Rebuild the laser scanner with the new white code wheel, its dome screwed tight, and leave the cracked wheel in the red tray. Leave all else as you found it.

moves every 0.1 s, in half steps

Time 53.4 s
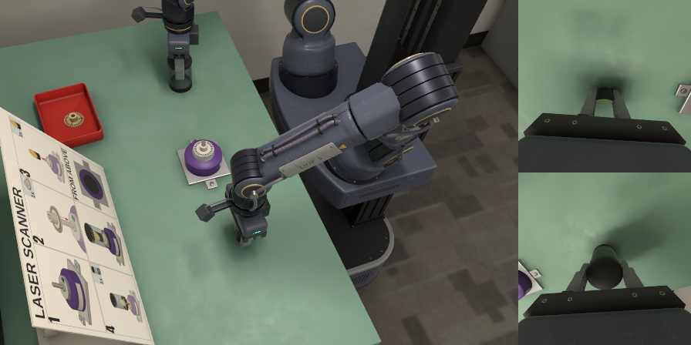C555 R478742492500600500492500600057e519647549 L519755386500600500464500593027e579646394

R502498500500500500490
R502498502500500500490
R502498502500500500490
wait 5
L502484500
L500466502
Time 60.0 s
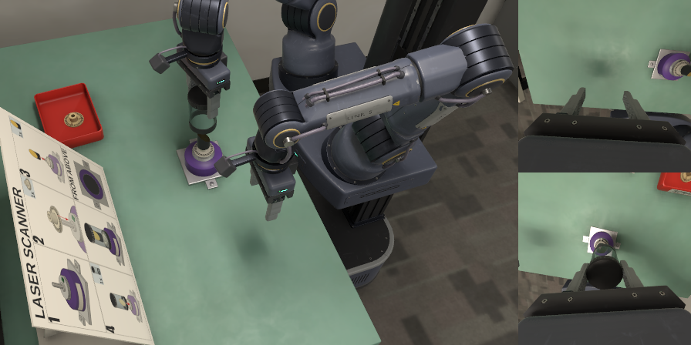C555 R495709435500600501439500579057e506654511 L526717385499600501464499593070e601641406

R503584492e477520491 L514496483
R500576502
R500558504
R502538502
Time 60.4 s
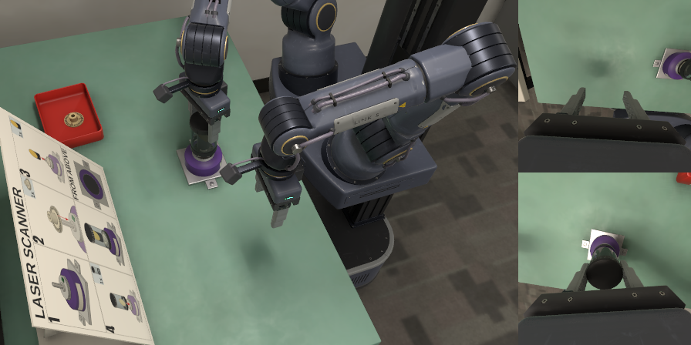C555 R496726432500600500439500579057e502657509 L528716381499600500464500593070e601641407

R502522502
R502512502
hold
R502500500
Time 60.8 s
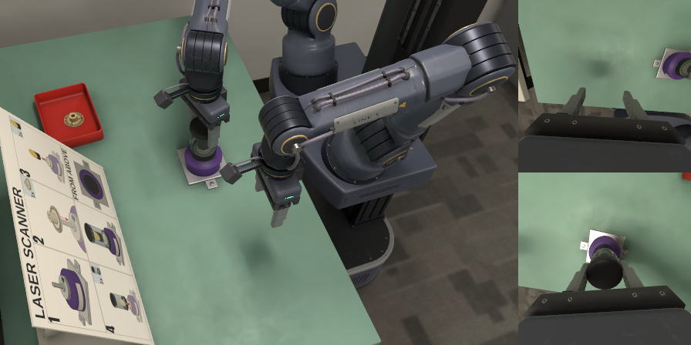C555 R496729432500600500439500579057e502658509 L529716382500600500464500593070e601641407

L502498502
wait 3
R502502500500522500500
R502502500500546500500
R502502500500578500500
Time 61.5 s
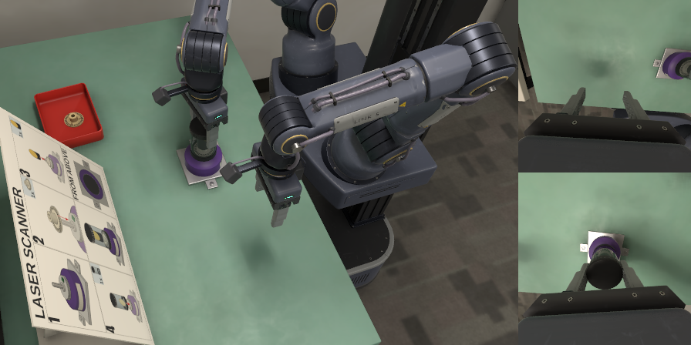C555 R496729432500600500451500587057e503657509 L529716382500600500464500593070e601641407

R502502500500600500500
R502502500500614500500
R502502500500618500500
R504502500500618500500
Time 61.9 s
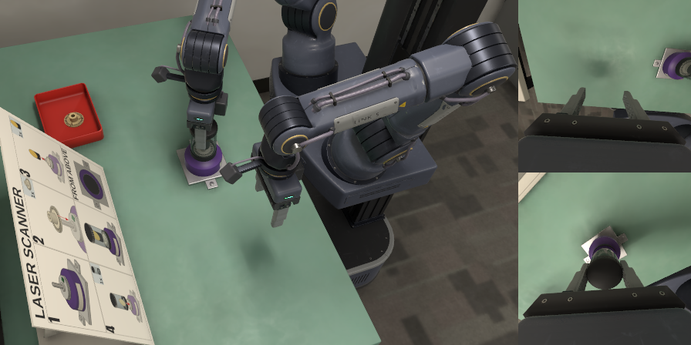C555 R496730432500600500523500597057e508654507 L529716382500600500464500593070e601641407

R504502500500618500500
R504502500500618500500
R504502500500618500500
R504502500500616500500
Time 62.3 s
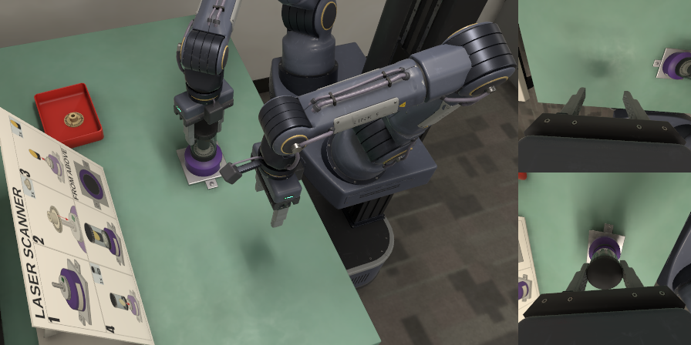C555 R496730432500600500587500550057e513651506 L528716382500600500464500593070e601641407

R504502500500616500500
R504502500500616500500
R504502500500614500500
R504502500500618500500
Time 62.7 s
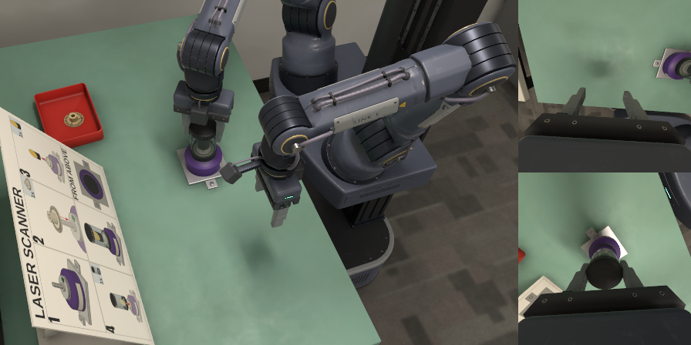C555 R496730432500600500596500471057e519648503 L529716382500600500464500593070e601641407

R504502500500616500500
R504502500500616500500
R504502500500616500500
R504502500500618500500
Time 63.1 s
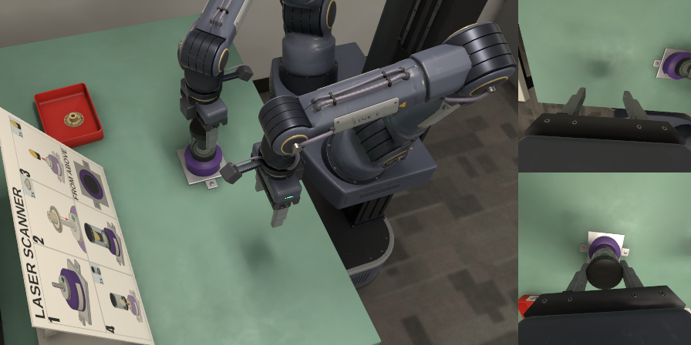C555 R495730432500600500544500410057e524647501 L529716382500600500464500593070e601641407

R504502500500616500500
R504502500500618500500
R504502500500618500500
R504502500500616500500
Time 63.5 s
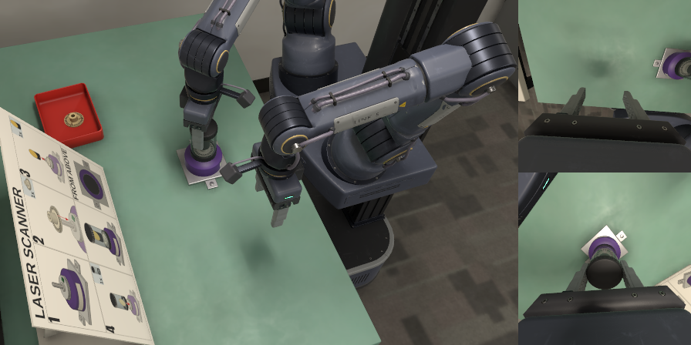C555 R495730432500600500464500407057e530646497 L529716382500600500464500593070e601641407

R502502500500610500500
R502502500500594500500
R502502500500572500500
R502502498500540500500
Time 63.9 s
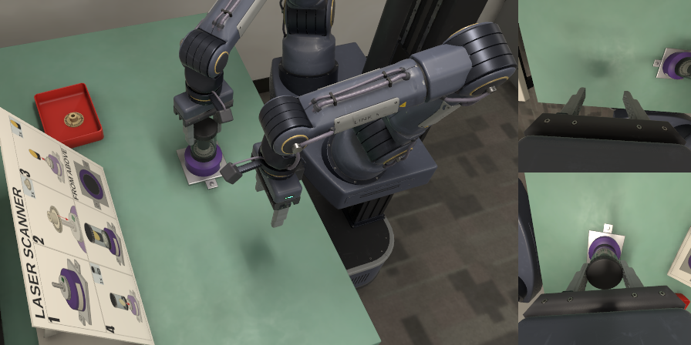C555 R495730432500600500415500447057e535645495 L529716382500600500464500593070e601641407

hold
hold
hold
R502498502
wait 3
R502498502
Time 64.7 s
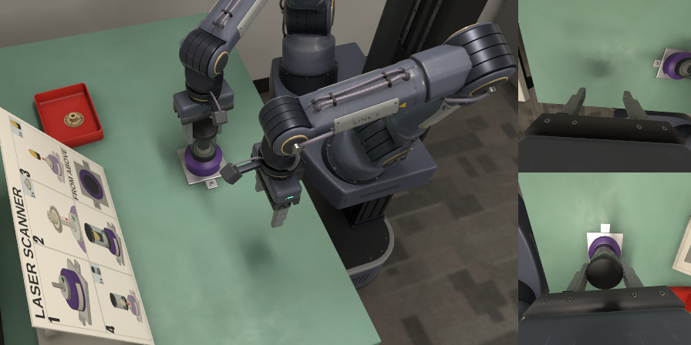C555 R495730432500600500412500453057e535645494 L529716381500600500464500593070e601641407

hold
hold
hold
R502498502500500500511
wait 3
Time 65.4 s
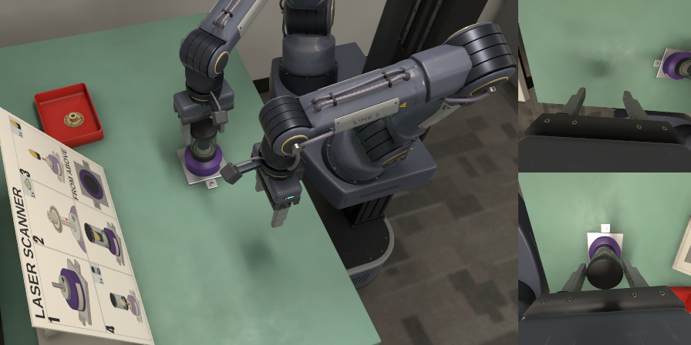C555 R496730432500600500412500453068e535645494 L529716381499600500464500593070e601641407

R500500502500496500500
R502502502500476500500
R502502500500452500500
R502502500500424500500
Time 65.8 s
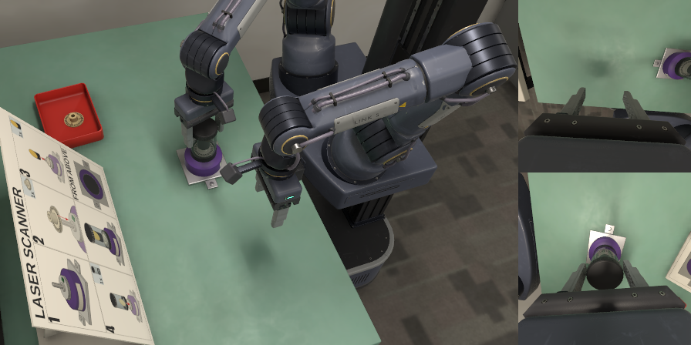C555 R496731432500600500421500439068e534645495 L529716381499600500464500593070e601641407

R500500502500404500500
R500498504498394500500
R500498504498394500500
R500498504500392500500
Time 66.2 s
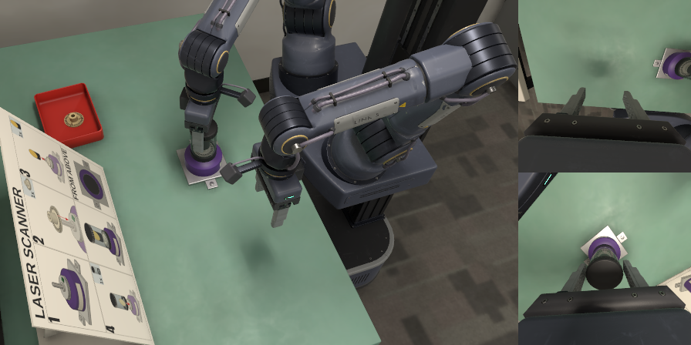C555 R495731432500600500488500401068e529646498 L529716381499600500464500593070e601641407

R500498504500392500500
R500498504500390500500
R500500504500392500500
R502500502500392500500
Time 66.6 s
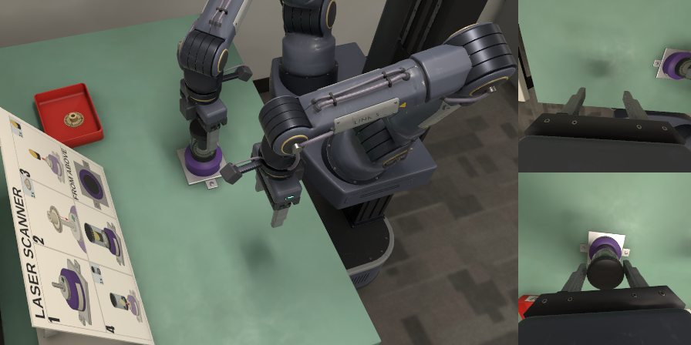C555 R495731432500600500561500421068e523647501 L529716381499600500464500593070e601641407

R502500502500392500500
R502498502500392500500
R502498502500394500500
R502498502500392500500
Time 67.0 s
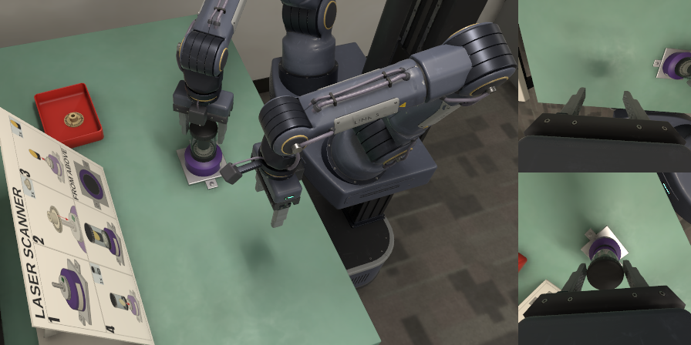C555 R495731432500600500599500486068e518649504 L529716381499600500464500593070e601641407

R500500502500390500500
R500500502500392500500
R502498502500392500500
R502498502500390500500
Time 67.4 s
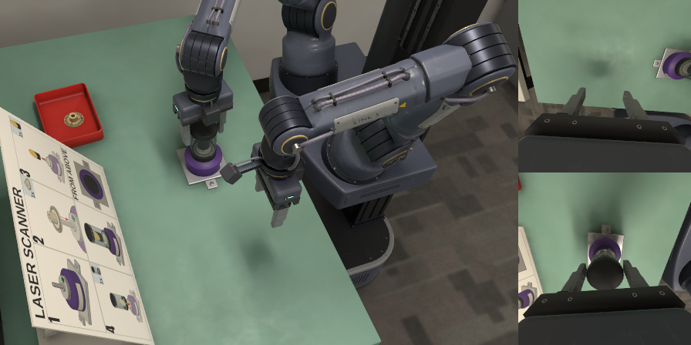C555 R495731432500600500581500558068e513651506 L529716381499600500464500593070e601641407

R502500502500390500500
R502500502500392500500
R502498502500390500500
R500498502498392500500
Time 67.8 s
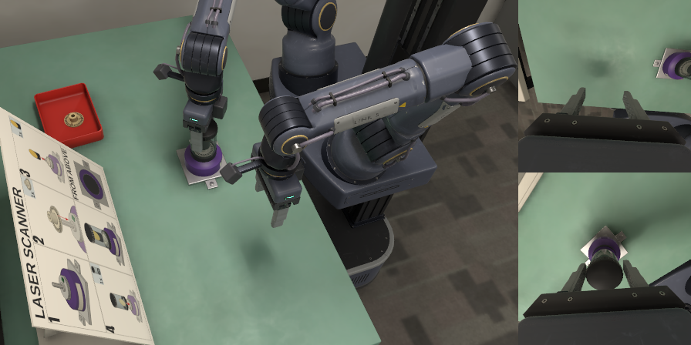C555 R495731432500600500517500599068e507654507 L529716381499600500464500593070e601641407

R500498502498398500500
R502500502500414500500
R502500502500436500500
R502500502500466500500
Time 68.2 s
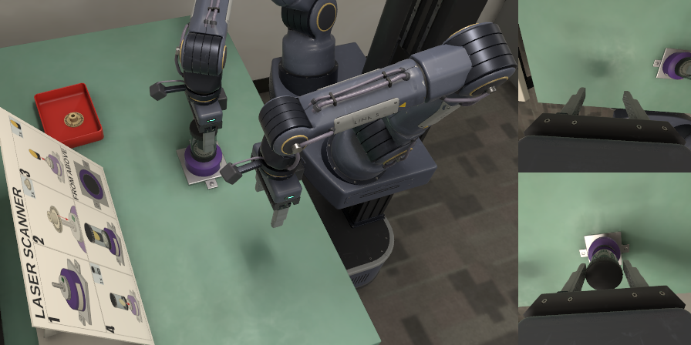C555 R495731432500600500466500594068e503657508 L529716381499600500464500593070e601641407

hold
R502498502500498500500
hold
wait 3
R500498504
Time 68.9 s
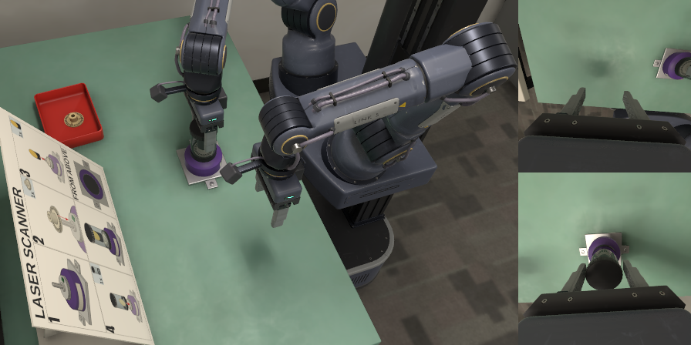C555 R495731432500600500461500592068e503657509 L529716381500600500464500593070e601641407

hold
hold
hold
R502500502500500502460
R502500502500500502460
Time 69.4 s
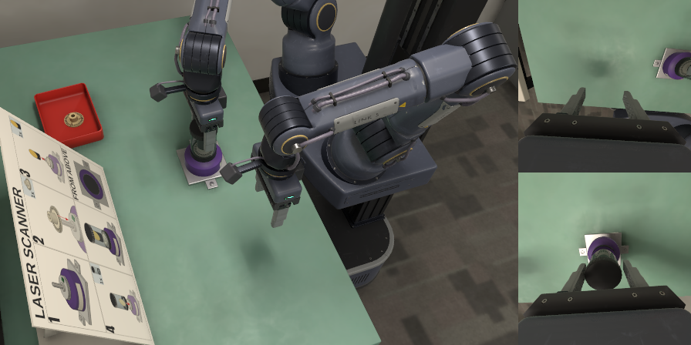C555 R495731432500600500461500592068e503657509 L529716381500600500464500593070e601641407

R502498502500500500460
R500498502500500500460
R499498506500500500490
R499498506500500500490
R499498506500500500490
hold
